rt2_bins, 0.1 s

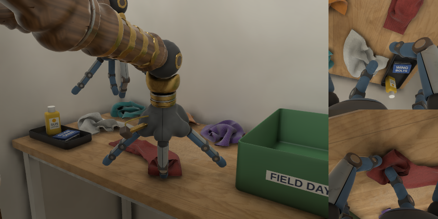R 372 -145 21, 15 8 -99, 86 48 17, 16, tips 0 -17 179, 146 0 157, 0 18 178, -146 0 157. L 528 130 168, 0 -1 -100, -50 -87 1, 41, tips 0 30 179, 146 0 158, 0 -30 179, -144 0 160. Base. Camera -181 -481 339, 83 50 -25, 52 -86 0

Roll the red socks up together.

0 129 129 128 128 128 128 243 128 129 128 128 128 128 128 127 129 128 128 128 128 128 128 128 128 128 202 128 128 128 128 128 128 128 128 128 128 128 128 128 128 128
